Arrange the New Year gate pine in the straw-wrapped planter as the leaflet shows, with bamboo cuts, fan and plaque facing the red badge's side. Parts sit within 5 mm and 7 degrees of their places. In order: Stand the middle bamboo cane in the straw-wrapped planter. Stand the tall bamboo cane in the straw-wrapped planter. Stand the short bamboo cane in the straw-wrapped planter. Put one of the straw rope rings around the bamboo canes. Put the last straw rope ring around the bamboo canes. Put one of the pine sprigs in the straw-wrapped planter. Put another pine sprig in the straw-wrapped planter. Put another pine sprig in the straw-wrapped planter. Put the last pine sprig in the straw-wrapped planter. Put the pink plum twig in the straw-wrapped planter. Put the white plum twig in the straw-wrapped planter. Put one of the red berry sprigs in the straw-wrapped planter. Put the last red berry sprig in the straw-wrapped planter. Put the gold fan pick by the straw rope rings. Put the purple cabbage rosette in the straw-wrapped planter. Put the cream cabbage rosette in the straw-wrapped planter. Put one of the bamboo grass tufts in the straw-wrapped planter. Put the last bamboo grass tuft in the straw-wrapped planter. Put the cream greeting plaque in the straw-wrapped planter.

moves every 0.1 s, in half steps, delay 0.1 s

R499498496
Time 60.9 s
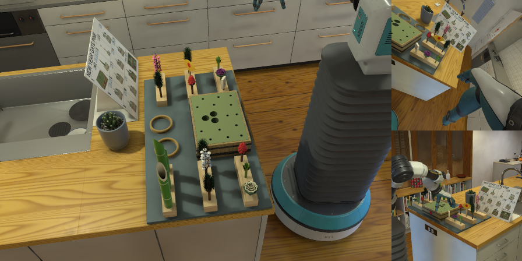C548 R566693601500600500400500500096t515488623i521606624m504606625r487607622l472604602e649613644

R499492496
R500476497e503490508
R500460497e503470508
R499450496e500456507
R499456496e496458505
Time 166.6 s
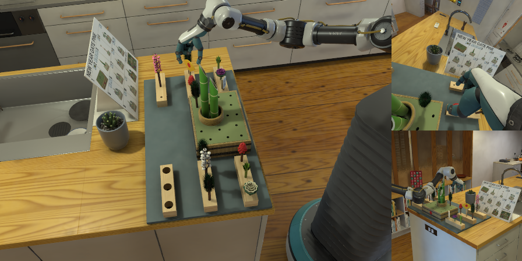C548 R481700523496597475401500515034t515513624i515581625m506544574r490540566l479539560e581687537

R491514609498524501500
R492514610501524502500
R491516606503524500500
R492520608503524500500
R492526600502524499500
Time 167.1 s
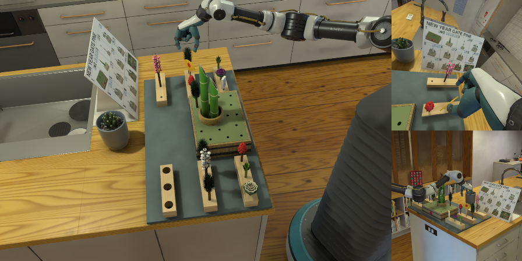C548 R477704551491597476406500535034t515513624i515581625m506544574r490540566l479539560e582682542

R495530588502522499500
R497532564501520502500
R503526538501514502500
R505516516501508502500
hold
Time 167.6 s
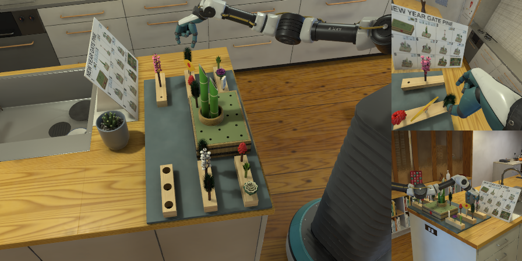C548 R475712569487596477413501550034t515513624i515581625m506544574r490540566l479539560e577680535

R506498498
hold
R506496495500502500500
hold
hold
hold
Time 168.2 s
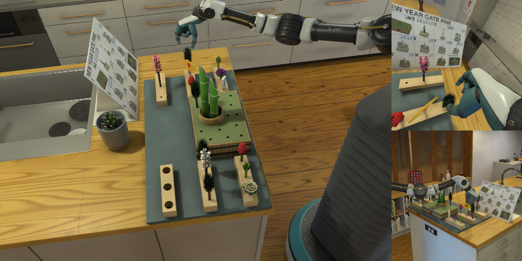C548 R475713569487597478414500551034t515513624i515581625m506544574r490540566l479539560e576680535

hold
R509510496
R509522496
R511528494
R509526496
R509524496
R506518495
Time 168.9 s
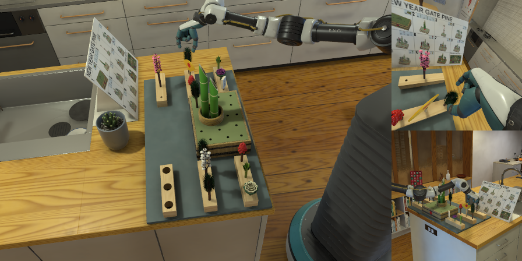C548 R476718569487597478414500551034t515513624i515581625m506544574r490540566l479539560e578683536

R506510495
hold
hold
Rt500507500i500494500
Rt500513500i500488500
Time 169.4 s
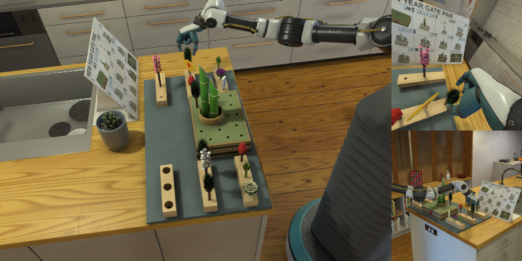C548 R476721569487597478414500551034t515513624i515581625m506544574r490540566l479539560e579684536

Ri500488500
Rt500504500i500495500
Rt500503499i500496499m500500499r500500499l500500499
Rt500509498i501491498m500500497r500500497l500500497
Rt501513497i502487497l501500497
Rt501513497m500500497r500500497
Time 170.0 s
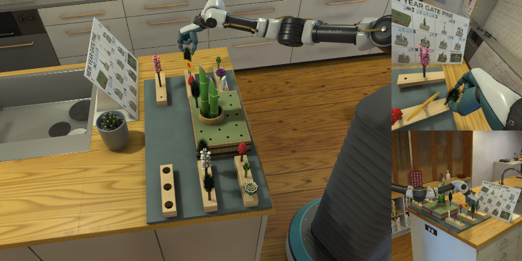C548 R476721569487597478414500551022t515521624i515571625m507544573r490540565l479539559e579684536

Rt501515497i501486497m500500497r500500497l501501497
Ri501486497m500500497
Rm500500497r500500497
Rm500500497r500500497l500500498
hold
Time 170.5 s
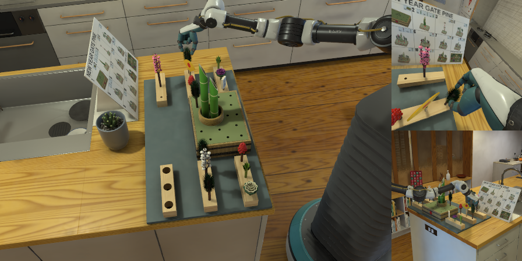C548 R476721569487597477414500551020t515522624i515571625m507544568r490540561l479540555e579684536

Rm500500497r500501497l500500498
R509494496
R511494494m500500497l500501498
hold
Rt502514497m500501498r499501499l500501499
